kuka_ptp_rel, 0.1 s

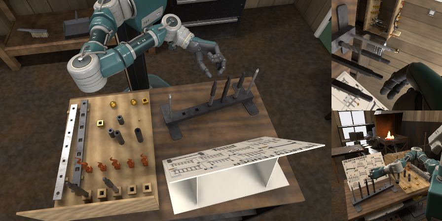R joints 98 51 -91 136 28 -73 6, 535 -84 218, 82 -40 -41, 43 90 -3, 23, tips 15 28 125, 21 65 126, 4 66 126, -10 40 66, -21 39 59. Torso joints 562. Base. Camera 799 -569 823, -39 36 -85, 72 70 -4

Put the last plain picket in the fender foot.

PTP_REL {A1 0.45, A2 0.27, A3 0.37, A4 -0.54, A5 0.93, A6 0.54, A7 -0.70}
GRIP(30.8)
SET_index({index_x 0.9, index_y -0.4, index_z -0.3})
